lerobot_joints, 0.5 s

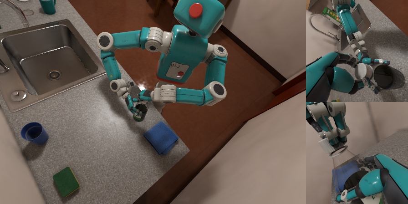R joints -9 74 -29 114 16 22 116, 277 -137 110, 4 97 -22, 100 -4 0, 61, tips 9 -8 81, 15 65 84, 3 61 84, -8 62 81, -19 61 71. L joints 89 -1 -83 79 107 -65 -38, 273 -141 180, 0 0 -100, 40 92 0, 22, tips 10 -15 82, 16 -47 83, 4 -46 83, -6 -28 37, -15 -28 33. Torso joints 470. Camera 643 -200 787, -52 14 -85, -11 97 22
{"right_j1.pos": -9.0, "right_j2.pos": 73.7, "right_j3.pos": -29.4, "right_j4.pos": 114.2, "right_j5.pos": 15.7, "right_j6.pos": 21.9, "right_j7.pos": 116.4, "right_grip.pos": 96, "right_thumb_x.pos": 9.2, "right_thumb_y.pos": -7.6, "right_thumb_z.pos": 81.0, "right_index_x.pos": 14.9, "right_index_y.pos": 64.8, "right_index_z.pos": 83.5, "right_middle_x.pos": 2.8, "right_middle_y.pos": 60.8, "right_middle_z.pos": 83.5, "right_ring_x.pos": -7.9, "right_ring_y.pos": 62.0, "right_ring_z.pos": 80.9, "right_little_x.pos": -18.5, "right_little_y.pos": 61.1, "right_little_z.pos": 71.3, "left_j1.pos": 88.7, "left_j2.pos": -0.9, "left_j3.pos": -83.3, "left_j4.pos": 78.8, "left_j5.pos": 106.8, "left_j6.pos": -65.4, "left_j7.pos": -38.0, "left_grip.pos": 35, "left_thumb_x.pos": 10.3, "left_thumb_y.pos": -14.7, "left_thumb_z.pos": 81.8, "left_index_x.pos": 15.9, "left_index_y.pos": -47.3, "left_index_z.pos": 82.8, "left_middle_x.pos": 4.4, "left_middle_y.pos": -46.3, "left_middle_z.pos": 83.4, "left_ring_x.pos": -6.3, "left_ring_y.pos": -28.1, "left_ring_z.pos": 37.3, "left_little_x.pos": -14.5, "left_little_y.pos": -27.6, "left_little_z.pos": 33.2, "t1.pos": 470.3}

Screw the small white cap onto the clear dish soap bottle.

{"right_j1.pos": -1.8, "right_j2.pos": 74.5, "right_j3.pos": -36.0, "right_j4.pos": 111.5, "right_j5.pos": 10.7, "right_j6.pos": 25.6, "right_j7.pos": 122.0, "right_grip.pos": 72, "right_thumb_x.pos": 10.5, "right_thumb_y.pos": 18.3, "right_thumb_z.pos": 83.0, "right_index_x.pos": 13.0, "right_index_y.pos": 56.8, "right_index_z.pos": 84.6, "right_middle_x.pos": 2.9, "right_middle_y.pos": 53.7, "right_middle_z.pos": 82.5, "right_ring_x.pos": -7.6, "right_ring_y.pos": 57.2, "right_ring_z.pos": 81.0, "right_little_x.pos": -19.4, "right_little_y.pos": 60.0, "right_little_z.pos": 71.3, "left_j1.pos": 90.8, "left_j2.pos": -5.7, "left_j3.pos": -85.3, "left_j4.pos": 68.5, "left_j5.pos": 117.7, "left_j6.pos": -72.4, "left_j7.pos": -57.9, "left_grip.pos": 11, "left_thumb_x.pos": 13.2, "left_thumb_y.pos": -42.4, "left_thumb_z.pos": 70.0, "left_index_x.pos": 13.9, "left_index_y.pos": -31.6, "left_index_z.pos": 77.7, "left_middle_x.pos": 3.7, "left_middle_y.pos": -31.6, "left_middle_z.pos": 77.2, "left_ring_x.pos": -6.3, "left_ring_y.pos": -27.8, "left_ring_z.pos": 37.2, "left_little_x.pos": -14.3, "left_little_y.pos": -27.7, "left_little_z.pos": 33.1, "t1.pos": 470.2}
